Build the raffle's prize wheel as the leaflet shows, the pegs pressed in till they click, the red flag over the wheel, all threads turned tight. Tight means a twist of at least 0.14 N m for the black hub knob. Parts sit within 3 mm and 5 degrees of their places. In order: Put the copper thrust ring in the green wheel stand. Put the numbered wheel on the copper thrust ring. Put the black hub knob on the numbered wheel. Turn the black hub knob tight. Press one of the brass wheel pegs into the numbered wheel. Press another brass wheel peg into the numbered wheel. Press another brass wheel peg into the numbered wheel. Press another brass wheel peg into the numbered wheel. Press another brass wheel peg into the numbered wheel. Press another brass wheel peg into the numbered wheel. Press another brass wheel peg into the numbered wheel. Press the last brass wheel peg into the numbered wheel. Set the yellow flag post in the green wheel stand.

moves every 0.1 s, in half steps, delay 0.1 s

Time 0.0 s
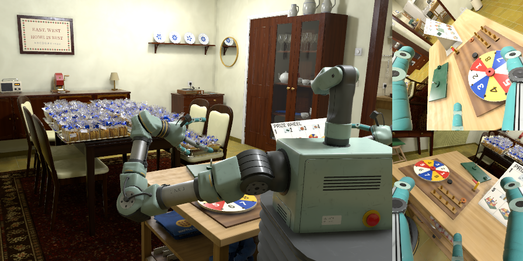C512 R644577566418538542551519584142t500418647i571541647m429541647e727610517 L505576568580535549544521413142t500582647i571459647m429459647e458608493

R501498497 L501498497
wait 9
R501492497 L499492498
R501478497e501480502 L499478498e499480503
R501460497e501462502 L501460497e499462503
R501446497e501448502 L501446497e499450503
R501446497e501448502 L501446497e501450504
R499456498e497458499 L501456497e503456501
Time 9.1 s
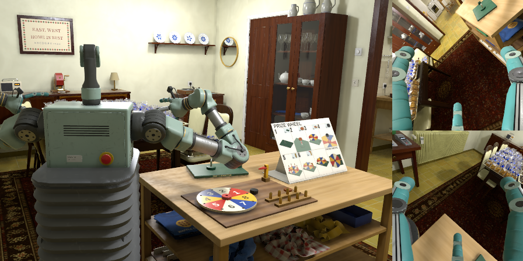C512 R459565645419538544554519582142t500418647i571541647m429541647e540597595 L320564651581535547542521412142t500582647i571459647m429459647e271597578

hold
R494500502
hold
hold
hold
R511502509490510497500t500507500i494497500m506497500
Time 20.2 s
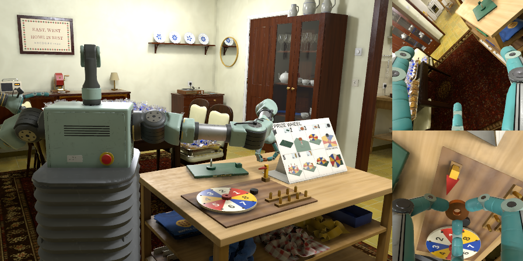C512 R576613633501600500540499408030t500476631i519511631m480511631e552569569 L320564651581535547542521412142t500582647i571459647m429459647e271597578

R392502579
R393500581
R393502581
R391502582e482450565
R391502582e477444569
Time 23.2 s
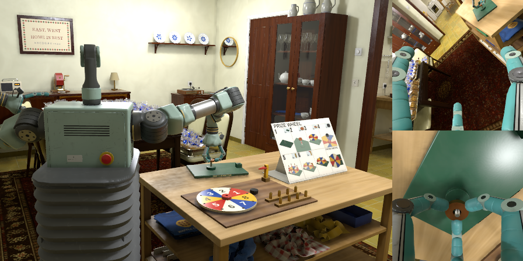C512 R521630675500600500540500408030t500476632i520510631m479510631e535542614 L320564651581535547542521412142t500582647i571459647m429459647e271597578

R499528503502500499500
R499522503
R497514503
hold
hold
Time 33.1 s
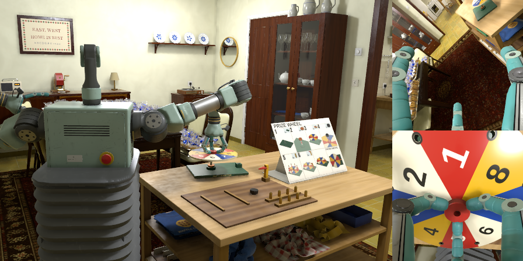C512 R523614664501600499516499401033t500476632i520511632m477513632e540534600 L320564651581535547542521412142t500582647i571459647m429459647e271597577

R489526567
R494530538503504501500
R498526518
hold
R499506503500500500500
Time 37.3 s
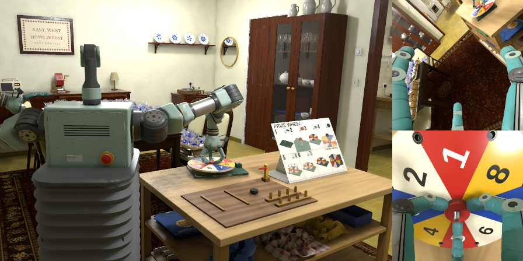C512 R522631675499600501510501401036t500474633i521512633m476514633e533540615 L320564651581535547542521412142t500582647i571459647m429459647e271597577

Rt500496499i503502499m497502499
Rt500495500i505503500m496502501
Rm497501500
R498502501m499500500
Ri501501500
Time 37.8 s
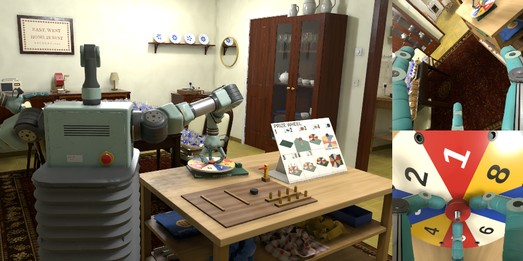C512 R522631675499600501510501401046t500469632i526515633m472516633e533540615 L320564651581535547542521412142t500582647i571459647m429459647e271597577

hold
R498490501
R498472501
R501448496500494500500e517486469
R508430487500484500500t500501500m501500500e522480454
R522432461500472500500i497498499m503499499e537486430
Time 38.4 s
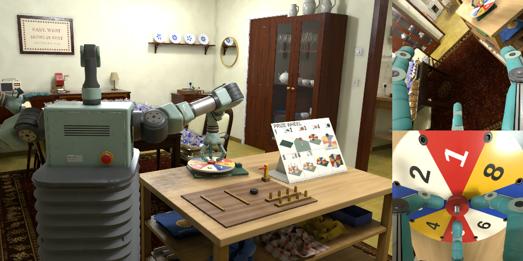C512 R522626674499600501511501401047t500468633i527516633m472516633e534537613 L320564651581535547542521412142t500582647i571459647m429459647e271597577

R540446431497464499500t500499500i499500500m501500500e552498404
R549468415497462499500t500501500e558516391
R550486413497464499500t500501500i501501500e558542391
R545498421497468499500t500501500e553560395
R537502435497472499500i501500500e542558412
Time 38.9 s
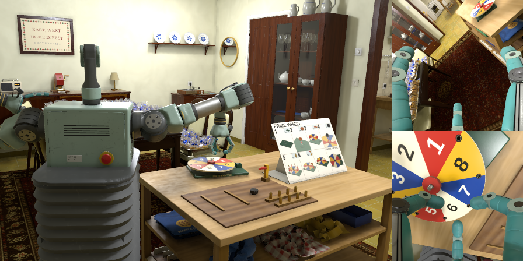C512 R531614660499600501535502406045t500469633i526515632m474515633e543537594 L320564651581535547542521412142t500582647i571459647m429459647e271597577

R528504446497474499500e527534425
R525504451497476499500e515504438
R530504445497476499500e503466440
R542502431497470499500e491428431
R553502414497466499500e485418420
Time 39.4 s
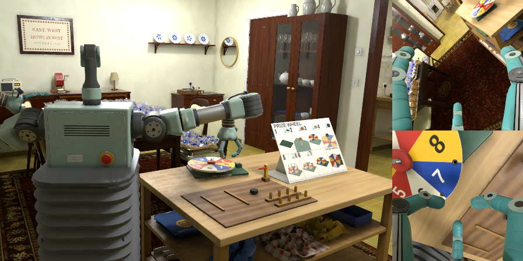C512 R539615645499600501554501416045t500470633i527515632m474515633e549542579 L320564651581535547542521412142t500582647i571459647m429459647e271597577

R559500401499462498500
R562502396500460500500
R562502396500458500500
R562508396497458499500
R558518400497458499500
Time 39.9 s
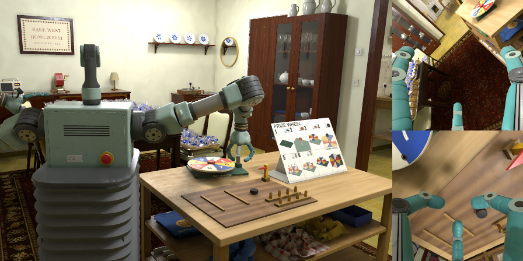C512 R552614623499600501577501436045t500470633i527515632m474515633e545527561 L320564651581535547542521412142t500582647i571459647m429459647e271597577

R554534405497458499500
R545554421499460498500
R534570440499464498500
R520574466499470498500
R509568484497476499500
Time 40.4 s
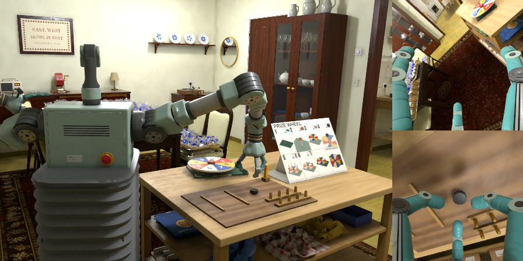C512 R564625602500600501594500465045t500470633i527515632m473515633e543527549 L320564651581535547542521412142t500582647i571459647m429459647e271597578

R501550497
R498534501499494498500
hold
R494508502
hold
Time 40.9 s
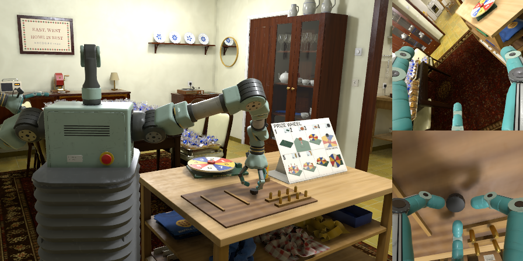C512 R565634600500600500596500473045t500470633i527515632m473515633e545530551 L320564651581535547542521412142t500582647i571459647m429459647e271597578

hold
hold
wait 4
R494510502
R492520503
R492530503
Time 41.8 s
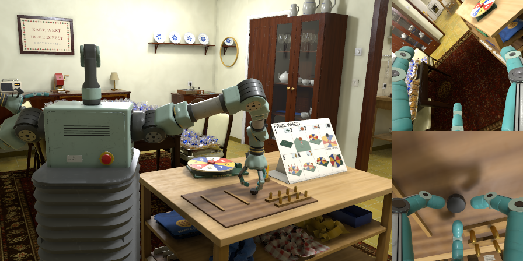C512 R565634600501600500596499473045t500470633i527515632m473515633e545530551 L320564651581535547542521412142t500582647i571459647m429459647e271597578

R494532502t500502500i497498500m504498500
R494528502t500503500i496498500m505497500e508526499
R496520501t500504500i496498500
Rt500506500i496498500m505497500
Ri496498500m505497500
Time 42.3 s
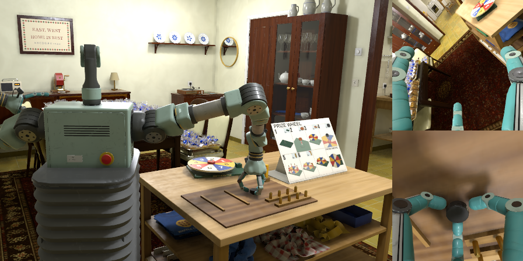C512 R565640600500600500596500473038t500472633i524514632m478513633e547534552 L320564651581535547542521412142t500582647i571459647m429459647e271597578

Rt500504500i496498500m505497500
Rt500503500i496498500m505497500
Rt500500499i498499499m503498498
R494500502t500503497i493496496m507496495
R494492502t500507495i489493492m512493491
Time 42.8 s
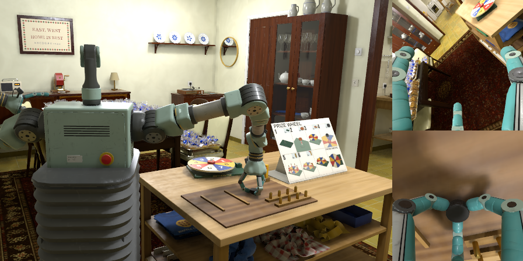C512 R565640600501600500596499473029t500477633i520512633m482511634e547534552 L320564651581535547542521412142t500582647i571459647m429459647e271597578

R496478501t500508495i488493492m512493491
R497454503498496501500i489494494m511494493
R496434506498488501500t500505498i494497497m507496496
R487412517500476500500
R478402533500464500500
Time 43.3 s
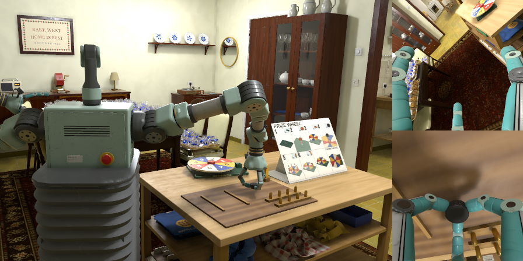C512 R565633600500600500597500476027t500477631i519511631m483510632e545530550 L320564651581535547542521412142t500582647i571459647m429459647e271597578

R463412559500456500500i493496496
R450432581499454503500t500505497m508495495
R441460599499454503500m507495496
R436480604500454500500
R436494609500454500500e522540569
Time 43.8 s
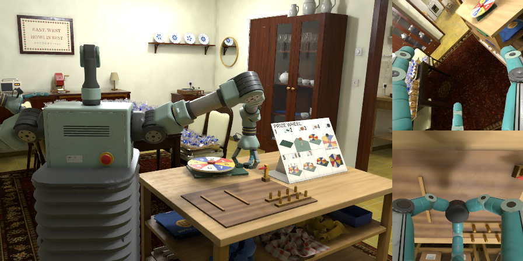C512 R557615614500600500600500508027t500477632i519511631m483510632e543524555 L320564651581535547542521412142t500582647i571459647m429459647e271597578

R433500608500454500500
R433502608500454500500
R433502608502454499500e517568579
R443500598503460501500e513568568
R451500585503468501500e506552559
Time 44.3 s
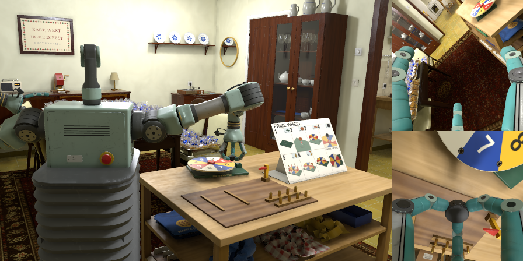C512 R543615638500600499590500543027t500477632i519511631m483510632e547535573 L320564651581535547542521412142t500582647i571459647m429459647e271597578

R460500573502472499500
R459500571502472499500i493495496e482486563
R454500575500468500500t500506497i492495496m509494495e468460572
R450500583500466500500t500507496i491494494m510493493e458452580
R448504588502464499500t500508496i490494494
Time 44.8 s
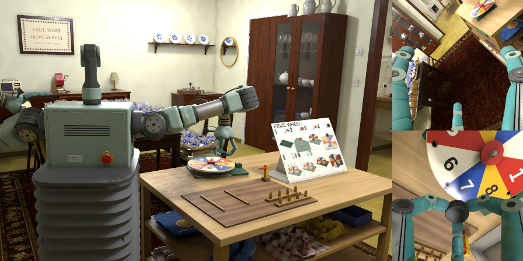C512 R533615655500600499577500564027t500477632i519510631m483510632e544537591 L320564651581535547542521412142t500582647i571459647m429459647e271597577

R448508590503464501500
R453514580503468501500
R463520564503472501500
R476524540502482499500
R488524519502488499500
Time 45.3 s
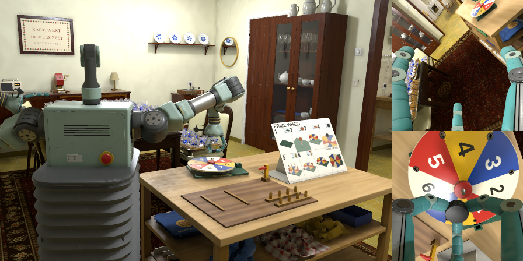C512 R523617673500600499557501582026t500477632i519510631m483509632e533531611 L320564651581535547542521412142t500582647i571459647m429459647e271597577

Rt500505497i494496497m506495496
R497508503501498502500
hold
hold
hold
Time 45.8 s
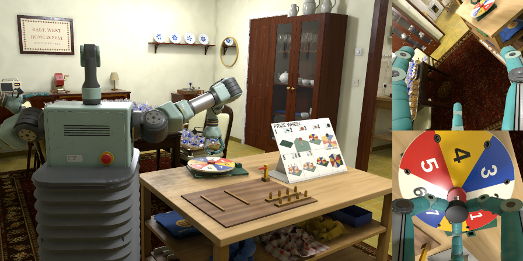C512 R521620675500600500552500585027t500477632i519510631m482509632e532533614 L320564651581535547542521412142t500582647i571459647m429459647e271597577

hold
hold
R500502500
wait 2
Ri495495497
hold
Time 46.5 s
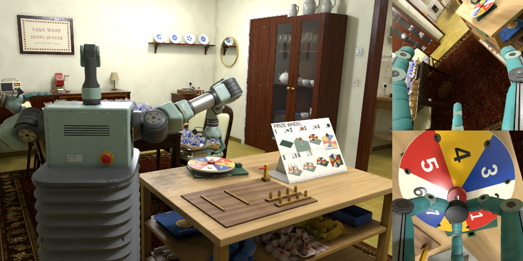C512 R522620675499600500553500585027t500477632i519510631m482509632e532533613 L320564651581535547542521412142t500582647i571459647m429459647e271597577

hold
R494512502
R492522503
R494526502499500498500
R496522501
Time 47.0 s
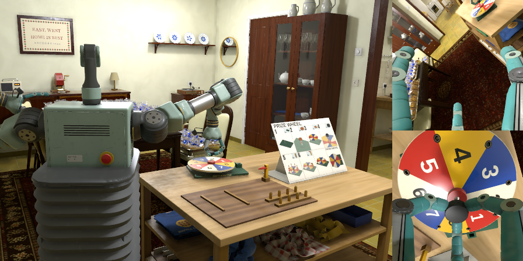C512 R521621675500600500553500585027t500476632i519510631m482509632e532533614 L320564651581535547542521412142t500582647i571459647m429459647e271597577

R498518501
R498514501
R497512503
R496512501
R496514501t500506497i494495496m507495496
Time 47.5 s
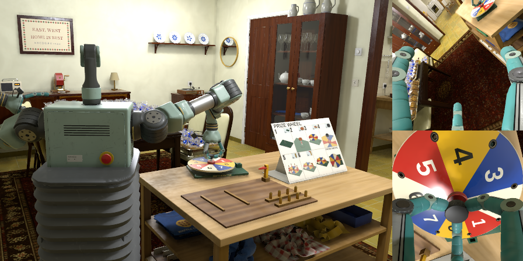C512 R521625675500600500553500585027t500476631i519510631m483509631e532535615 L320564651581535547542521412142t500582647i571459647m429459647e271597577

R496514501t500507497i492495496m508495496
Rt500508497i491494495m509494496
Rt500509496m509494496
R498512501
hold
hold
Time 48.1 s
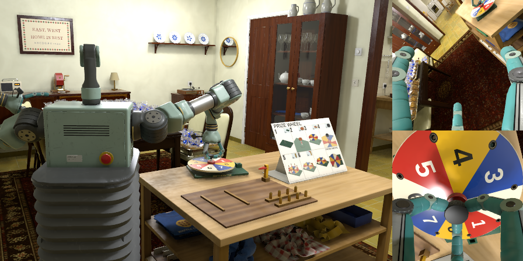C512 R521625675500600500553500585026t500477631i519509631m483509630e531535615 L320564651581535547542521412142t500582647i571459647m429459647e271597578

R498500501
R498490501
R500488500
R500492500t500507497i493494496m507494496
Rt500506497i495495497m505495497
R498504501
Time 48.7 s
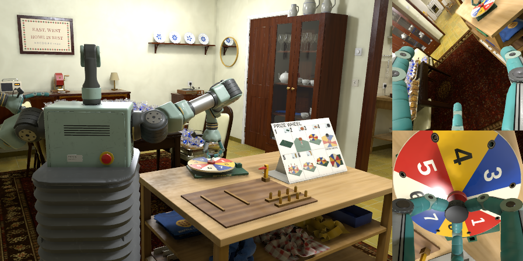C512 R521624675500600500553500585027t500477632i519510631m483509632e532534615 L320564651581535547542521412142t500582647i571459647m429459647e271597577

R498508501
R499512503
R497514503
R496514501
R496512501i494495496m506495496
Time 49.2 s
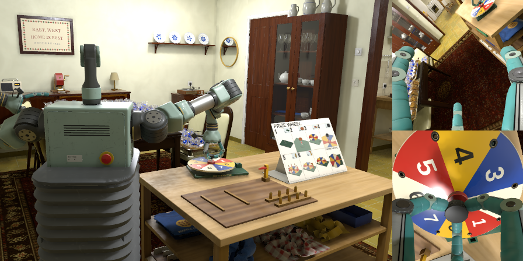C512 R521625675500600500553500585027t500476632i519509631m482509632e532535615 L320564651581535547542521412142t500582647i571459647m429459647e271597577

R496514501t500508497i493495496m507494496
R496514501t500509496i492494495m508493495
Ri491494495m509493495
Rt500509495m509494496
Ri492494496
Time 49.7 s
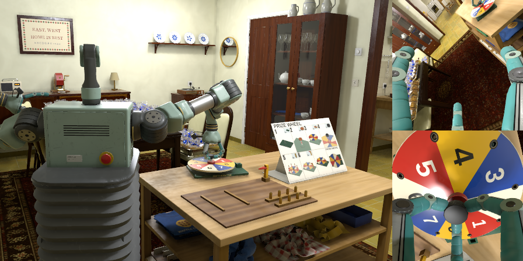C512 R521625675500600500553500585026t500476632i518509630m483508630e532535615 L320564651581535547542521412142t500582647i571459647m429459647e271597578

hold
R498510501
R498500501
R498488501
R501488502
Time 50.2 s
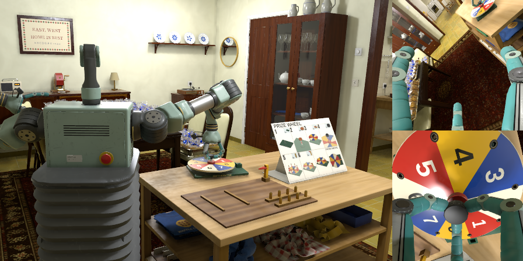C512 R521625675500600500553500585026t500476631i518509630m483508631e532535615 L320564651581535547542521412142t500582647i571459647m429459647e271597578

Rt500508496i494494496m507494496
R501500502t500507497i496495497m505495497
R501504502
R501508502
R499512503i495496497
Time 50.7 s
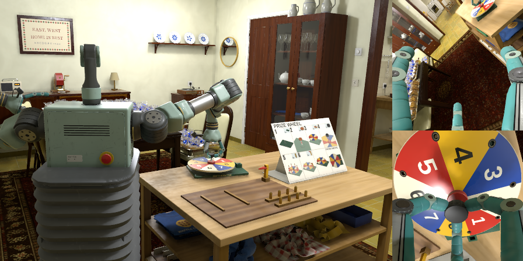C512 R521624675500600500553500585027t500476632i519509631m482509632e532534615 L320564651581535547542521412142t500582647i571459647m429459647e271597577

R496514501
R496512501
R496512501
R496512501t500508496i494495497m507494496
R496512501i493494496m508493495
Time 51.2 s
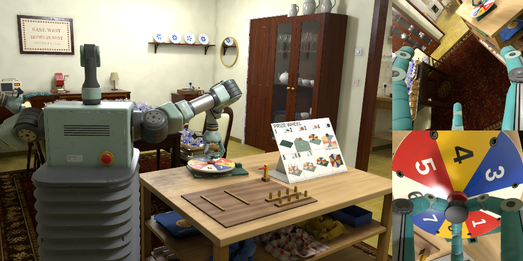C512 R521625675500600500553500585027t500476632i519510631m482509632e532535615 L320564651581535547542521412142t500582647i571459647m429459647e271597577

Rt500509495i492493495m509493494
Rm509493495
R496510499
Ri493493496
R496506499500504500500
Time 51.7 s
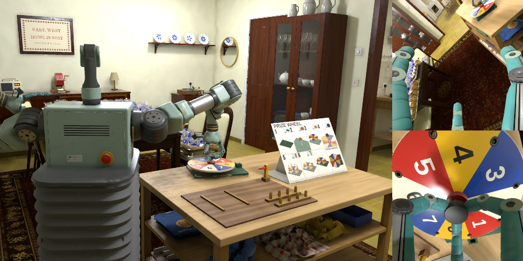C512 R522626675500600500553500585026t500477631i518510630m482509632e532535615 L320564651581535547542521412142t500582647i571459647m429459647e271597577

R494502500500522500500
R494502500500546500500e513510487
R494502500500582500500
R494502500500610500500
R494502500500626500500
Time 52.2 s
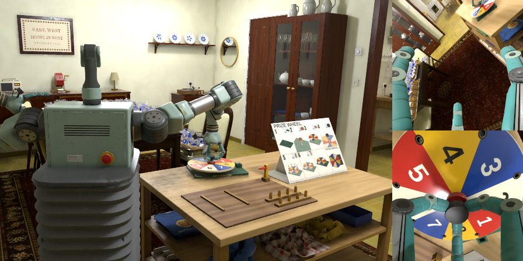C512 R522627675500600500572500569027t500477631i519510631m482509632e532536615 L320564651581535547542521412142t500582647i571459647m429459647e271597577

R494502500500632500500
R494502502500634500500e509504489
R494502502500634500500i492493495m509491493
R495502504500634500500
R495502504500634500500
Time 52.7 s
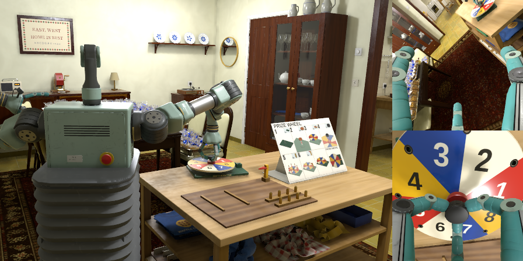C512 R522627674500600500597500475026t500477631i519510631m482509632e532535615 L320564651581535547542521412142t500582647i571459647m429459647e271597577

R496502506500634500500e508502491
R496502506500632500500
R496502506500632500500
R498502505499632498500e508502491
R498502505499634498500
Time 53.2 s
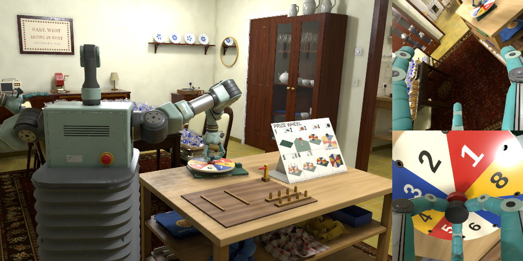C512 R521627674500600500528500404026t500477631i519510631m482509632e531535615 L320564651581535547542521412142t500582647i571459647m429459647e271597578

R498502507499634498500
R500502506502634499500
R499502504502634499500
R499502504500634500500
R501502504500634500500e508502491
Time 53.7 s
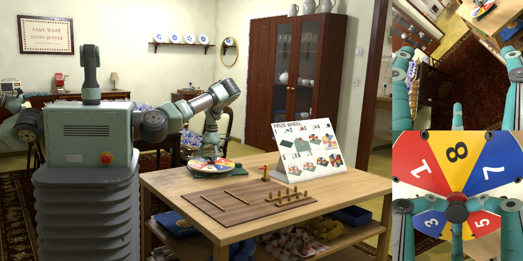C512 R521627674500600500432500427026t500477631i519510631m482509632e530534616 L320564651581535547542521412142t500582647i571459647m429459647e271597577

R501502504500634500500
R501502502500634500500
R501502502500634500500
R500502500500634500500
R500502500498632501500e506498492
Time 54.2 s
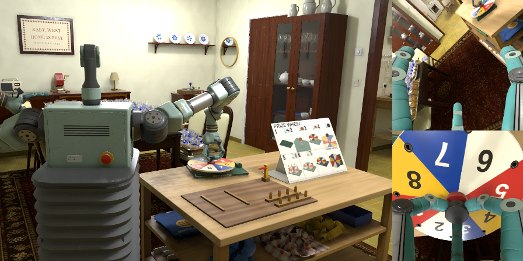C512 R521627675500600500402500522026t500477631i519510631m482509632e529532617 L320564651581535547542521412142t500582647i571459647m429459647e271597577

R500502500498628501500t500506497i494495497m507493495
R499502498498610501500t500502499i498498499m503498499
R499502498499584498500t500499500i501500500m499500500
R497502499499550498500t500498500i502501500m498501500
Rt500497500i503501500m497501500
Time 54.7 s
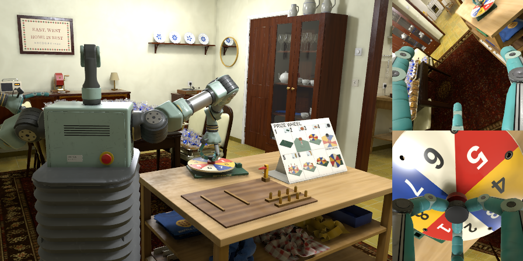C512 R521627675500600500457500590028t500476631i519511632m482510633e528531617 L320564651581535547542521412142t500582647i571459647m429459647e271597577

Rt500497500i503501500
Ri502501500
Rm499499499
R498502501500496500500
R498502501500478500500
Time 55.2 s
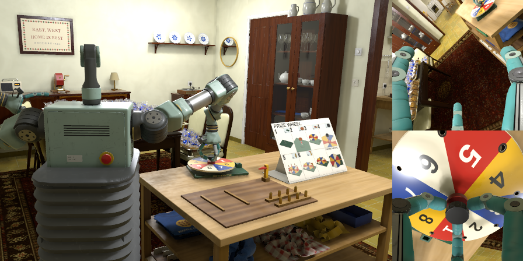C512 R521627675500600500466500594035t500473631i523512632m478512632e528530618 L320564651581535547542521412142t500582647i571459647m429459647e271597577

R498502501500454500500
R499502503500420500500e520516485
R499502503500392500500
R499502503500374500500i500501500m498502500
R498504501500368500500t500500501i501501501
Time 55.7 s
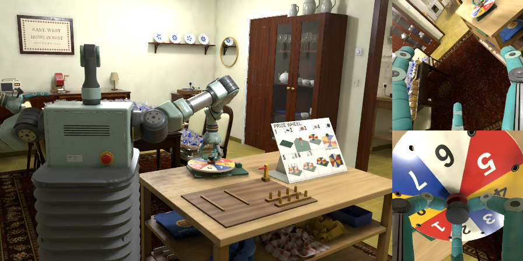C512 R521627674500600500429500570036t500473631i523512632m478511632e529532617 L320564651581535547542521412142t500582647i571459647m429459647e271597577

R498502501499368498500i501501501m498502501
R496502501499368498500i501501501
R497502503500368500500e516514486
R499502503500368500500
R501502502500368500500
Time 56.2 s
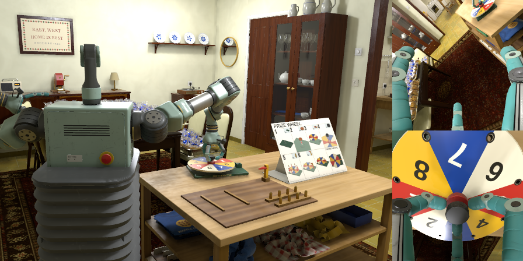C512 R521627674500600500403500475038t500472632i523513633m476513633e530533616 L320564651581535547542521412142t500582647i571459647m429459647e271597577

R499502503500368500500
R496502501500368500500
R496502501499368498500
R498502501499368498500e514512487
R499502503500368500500
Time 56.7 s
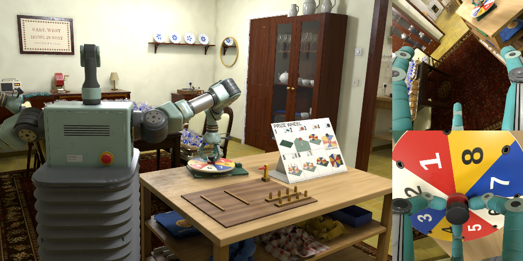C512 R521627674500600500482500402039t500472632i524513633m476513633e531534616 L320564651581535547542521412142t500582647i571459647m429459647e271597577

R498502501500368500500
R499502503500368500500
R498502501500368500500
R497502503500368500500
R497502503500368500500e513510487
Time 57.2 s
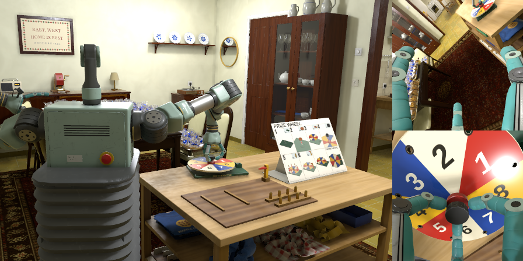C512 R521627674500600500569500427039t500472632i524513633m476513633e531535615 L320564651581535547542521412142t500582647i571459647m429459647e271597577

R497502503500368500500
R498504501500368500500
R498502501500368500500
R498502501500368500500
R498502501499372498500t500505500i496498500m504498500e514512487
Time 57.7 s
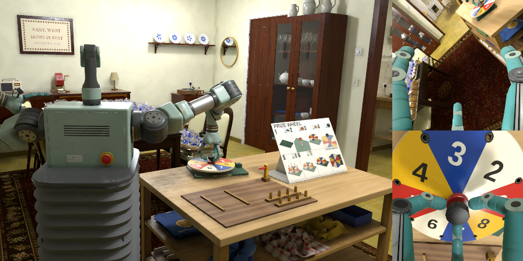C512 R521627674500600500598500522039t500472632i524513633m476513633e532536615 L320564651581535547542521412142t500582647i571459647m429459647e271597577

R499502503499392498500m505498500
R497502503500422500500t500505500i496498500m505498500
R497502503500474500500t500498500i496498500m505498500
R499502503500524500500t500499500i499499500m501500500
R499502503500576500500t500502498i495497497m505497497
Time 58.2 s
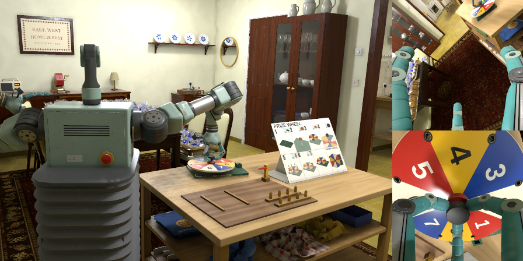C512 R521627674500600500560500580030t500476633i520511633m481511633e532536615 L320564651581535547542521412142t500582647i571459647m429459647e271597577

R498502501500608500500t500507497i491495494m509495494
R496502501500626500500
R496502501500632500500t500506497i490496494m509494494
R497502503500632500500t500507496i489495493m510494493e509506490
R499500503500632500500i488494493m511493493
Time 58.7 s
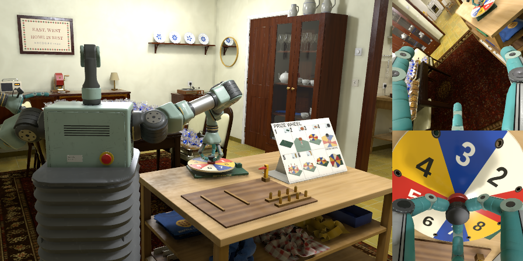C512 R521627674500600500599500516027t500477632i519510632m482511632e532535615 L320564651581535547542521412142t500582647i571459647m429459647e271597577

R499500503500632500500t500507496
R499500503500634500500i488495493m511493493
R496500501500634500500
R498500501500632500500
R499500503500632500500e509502489
